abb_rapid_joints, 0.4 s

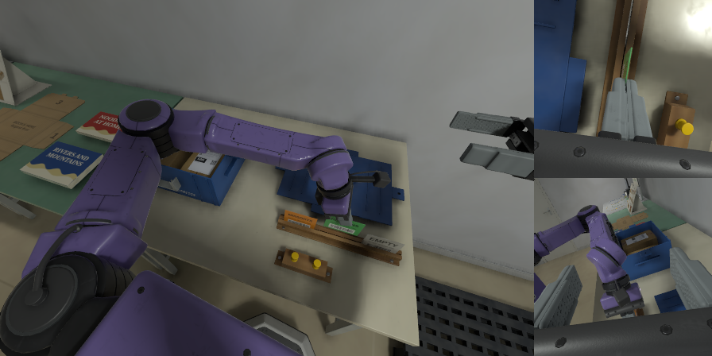R joints 155 36 9 100 78 -91 98, 492 -142 378, -3 100 -7, 99 2 -14, 94. L joints 93 31 84 110 74 71 -26, 435 -37 115, 5 -41 -91, -99 -10 -1, 0. Torso joints 685. Base. Head 25 52. Camera 118 31 614, 56 26 -79, 42 -91 0
T_ROB_R: MoveAbsJ [155.4,35.8,9.4,100.4,77.8,-90.6,98.5], vmax, fine, tool0;
T_ROB_R: g_MoveTo 94.0;
T_ROB_L: MoveAbsJ [93.4,31.1,84.0,110.4,73.5,71.3,-25.6], vmax, fine, tool0;
T_ROB_L: g_MoveTo 0.0;
Set_torso [685.2];
Set_base [0.0,0.0,0.0];
Set_head [24.6,52.0];

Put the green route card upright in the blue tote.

T_ROB_R: MoveAbsJ [155.4,35.9,9.4,100.5,77.7,-90.6,98.5], vmax, fine, tool0;
T_ROB_L: MoveAbsJ [94.8,31.1,84.9,110.3,74.8,72.7,-26.2], vmax, fine, tool0;
